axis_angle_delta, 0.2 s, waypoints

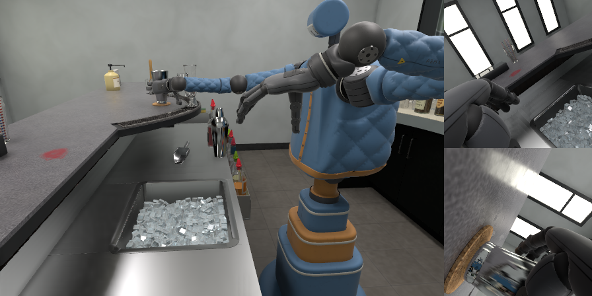R 757 -460 1145, 4 -98 -21, 100 4 0, 92, tips 17 -8 123, 28 100 125, 6 101 125, -17 100 121. L 393 485 1212, 17 -29 -94, -93 27 -25, 96, tips 17 13 122, 29 -106 123, 6 -107 125, -18 -107 121. Camera 540 1063 1360, -7 -94 -34, -100 8 -1

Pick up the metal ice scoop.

right position: -0.2 2.9 1.3; rotation: 0.78 0.63 -0.03 0.2; gripper: 9.1; thumb: 0.0 0.0 0.1; index: 0.0 0.0 0.0; middle: 0.0 0.0 0.0; ring: 0.0 0.0 0.0
left position: 0.0 0.0 0.0
